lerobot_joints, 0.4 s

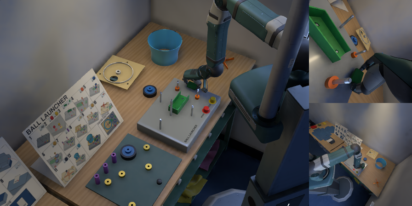R joints -17 76 109 -47 -27, 513 137 914, 21 -23 -95, 78 62 2, 27, tips 15 17 124, 15 73 125, 7 45 63. Torso joints 941. Base. Camera -683 785 2249, 63 -24 -74, -35 -94 0
{"j1.pos": -17.0, "j2.pos": 75.8, "j3.pos": 109.0, "j4.pos": -46.5, "j5.pos": -27.4, "grip.pos": 28, "thumb_x.pos": 14.8, "thumb_y.pos": 17.5, "thumb_z.pos": 124.1, "index_x.pos": 15.2, "index_y.pos": 73.5, "index_z.pos": 125.1, "middle_x.pos": 6.6, "middle_y.pos": 44.7, "middle_z.pos": 62.8, "t1.pos": 940.9, "forward.pos": 0.0, "left.pos": 0.0, "turn_left.pos": 0.0}

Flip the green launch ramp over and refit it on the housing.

{"j1.pos": -17.0, "j2.pos": 76.7, "j3.pos": 108.2, "j4.pos": -46.5, "j5.pos": -27.4, "grip.pos": 12, "thumb_x.pos": 16.2, "thumb_y.pos": 28.2, "thumb_z.pos": 123.1, "index_x.pos": 16.3, "index_y.pos": 62.7, "index_z.pos": 123.2, "middle_x.pos": 6.6, "middle_y.pos": 44.8, "middle_z.pos": 62.7, "t1.pos": 940.9, "forward.pos": 0.0, "left.pos": 0.0, "turn_left.pos": 0.0}
